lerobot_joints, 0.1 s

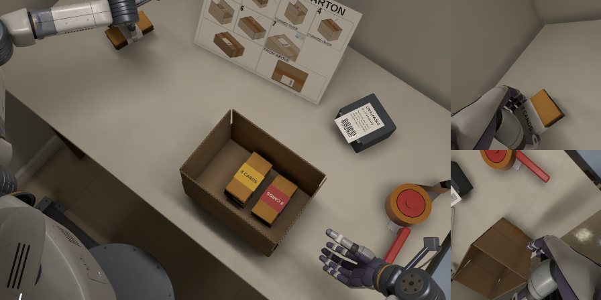R joints 93 59 -82 66 -51 101 -88, 554 -326 247, -21 96 -21, 5 -20 -98, 96, tips 15 -12 123, 21 105 125, 4 106 126, -13 107 122, -28 104 102. L joints 95 60 -105 82 63 -87 106, 585 496 73, -1 -10 -99, -15 -98 10, 59, tips 16 -9 125, 21 -83 125, 4 -83 125, -13 -82 122, -27 -81 109. Torso joints 623. Base. Camera 273 -303 1317, 22 25 -94, 76 -65 0
{"right_j1.pos": 93.0, "right_j2.pos": 59.5, "right_j3.pos": -82.4, "right_j4.pos": 65.5, "right_j5.pos": -51.0, "right_j6.pos": 101.4, "right_j7.pos": -88.2, "right_grip.pos": 100, "right_thumb_x.pos": 14.8, "right_thumb_y.pos": -12.3, "right_thumb_z.pos": 122.7, "right_index_x.pos": 21.3, "right_index_y.pos": 104.5, "right_index_z.pos": 124.6, "right_middle_x.pos": 4.0, "right_middle_y.pos": 105.9, "right_middle_z.pos": 125.5, "right_ring_x.pos": -12.6, "right_ring_y.pos": 106.8, "right_ring_z.pos": 121.7, "right_little_x.pos": -27.7, "right_little_y.pos": 104.1, "right_little_z.pos": 102.4, "left_j1.pos": 94.6, "left_j2.pos": 60.3, "left_j3.pos": -104.5, "left_j4.pos": 82.1, "left_j5.pos": 63.5, "left_j6.pos": -87.4, "left_j7.pos": 106.1, "left_grip.pos": 62, "left_thumb_x.pos": 15.8, "left_thumb_y.pos": -9.1, "left_thumb_z.pos": 124.7, "left_index_x.pos": 21.3, "left_index_y.pos": -83.3, "left_index_z.pos": 125.3, "left_middle_x.pos": 4.2, "left_middle_y.pos": -83.0, "left_middle_z.pos": 125.4, "left_ring_x.pos": -12.5, "left_ring_y.pos": -82.3, "left_ring_z.pos": 121.6, "left_little_x.pos": -27.0, "left_little_y.pos": -80.5, "left_little_z.pos": 109.3, "t1.pos": 622.5, "forward.pos": 0.0, "left.pos": 0.0, "turn_left.pos": 0.0}

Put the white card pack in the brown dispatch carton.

{"right_j1.pos": 93.1, "right_j2.pos": 59.4, "right_j3.pos": -82.4, "right_j4.pos": 65.4, "right_j5.pos": -51.0, "right_j6.pos": 101.5, "right_j7.pos": -88.1, "right_grip.pos": 100, "right_thumb_x.pos": 15.2, "right_thumb_y.pos": -12.4, "right_thumb_z.pos": 123.0, "right_index_x.pos": 21.3, "right_index_y.pos": 105.8, "right_index_z.pos": 124.5, "right_middle_x.pos": 4.1, "right_middle_y.pos": 106.2, "right_middle_z.pos": 125.5, "right_ring_x.pos": -12.5, "right_ring_y.pos": 107.0, "right_ring_z.pos": 121.6, "right_little_x.pos": -27.7, "right_little_y.pos": 103.8, "right_little_z.pos": 102.6, "left_j1.pos": 98.1, "left_j2.pos": 60.4, "left_j3.pos": -103.3, "left_j4.pos": 92.2, "left_j5.pos": 63.0, "left_j6.pos": -88.3, "left_j7.pos": 99.7, "left_grip.pos": 46, "left_thumb_x.pos": 15.6, "left_thumb_y.pos": -22.8, "left_thumb_z.pos": 123.8, "left_index_x.pos": 21.2, "left_index_y.pos": -75.6, "left_index_z.pos": 124.9, "left_middle_x.pos": 4.3, "left_middle_y.pos": -77.6, "left_middle_z.pos": 124.7, "left_ring_x.pos": -12.4, "left_ring_y.pos": -79.9, "left_ring_z.pos": 121.5, "left_little_x.pos": -27.0, "left_little_y.pos": -80.0, "left_little_z.pos": 109.3, "t1.pos": 621.2, "forward.pos": 0.0, "left.pos": -0.1, "turn_left.pos": 0.0}
